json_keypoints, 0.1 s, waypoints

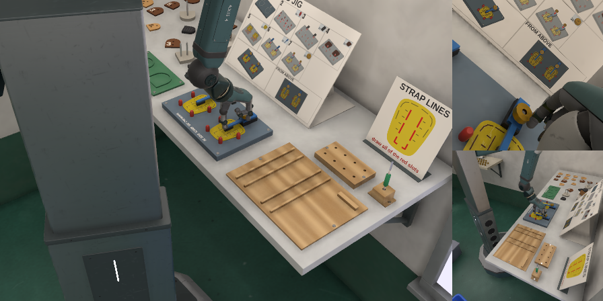R 212 -359 873, 0 0 -100, 35 -94 0, 39, tips 15 11 125, 13 85 125, 6 44 74. Base. Camera -922 -91 1823, 72 -15 -67, -19 -98 2
{"arm": {"points": [212.1, -359.9, 993.1, 201.8, -331.8, 873.2, 222.5, -386.8, 873.0], "thumb": [15.3, 10.7, 124.6], "index": [13.3, 85.2, 124.7], "middle": [6.5, 43.7, 74.0]}, "base": [0.0, 0.0, 0.000]}

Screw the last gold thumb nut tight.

{"arm": {"points": [220.1, -348.5, 993.1, 209.0, -322.4, 873.2, 230.8, -373.9, 873.0], "thumb": [14.4, 11.1, 124.6], "index": [15.3, 80.1, 125.1], "middle": [6.5, 43.9, 73.7]}}
